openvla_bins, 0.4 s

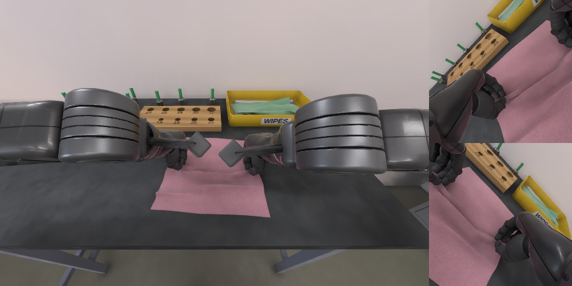R 93 67 357, 0 72 69, -16 -68 71, 1, tips 16 44 120, 21 59 124, 4 62 124, -12 60 121, -28 62 109. L -91 58 368, 0 72 69, -16 68 -72, 1, tips 17 -45 120, 21 -59 124, 4 -64 124, -12 -63 122, -28 -64 109. Base. Head 0 22. Camera 307, 0 -73 -68

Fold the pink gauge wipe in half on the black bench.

128 128 128 128 128 128 26 128 124 130 128 130 129 128 128 129 128 126 128 128 127 128 128 128 128 128 128 128 20 127 135 131 128 126 130 128 128 129 128 130 128 128 130 128 128 128 128 128 128
